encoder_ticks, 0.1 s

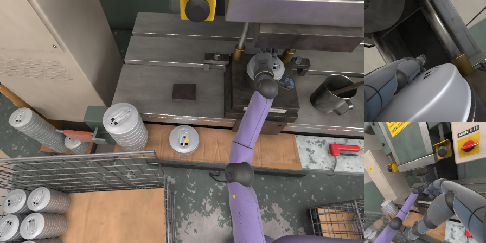R joints 125 31 -29 115 90 -91 105, 416 -72 459, -3 86 -50, 99 9 10, 83, tips 17 -11 104, 26 92 107, 7 92 107. L joints 103 12 -39 46 23 -45 33, 900 200 235, 64 -15 -76, -77 -12 -63, 0, tips 51 -85 67, 26 -74 102, 7 -74 102. Torso joints 116. Camera 297 463 854, 45 5 -89, 9 -100 -1
3472,2399,1722,3355,3069,1018,3247,83,17,-11,104,26,92,107,7,92,107,3219,2184,1603,2574,2306,1541,2425,0,51,-85,67,26,-74,102,7,-74,102,116

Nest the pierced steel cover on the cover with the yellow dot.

3474,2399,1722,3355,3069,1017,3248,83,17,-11,104,26,92,107,7,92,107,3219,2186,1604,2581,2302,1536,2428,0,51,-85,67,26,-60,98,7,-60,98,116
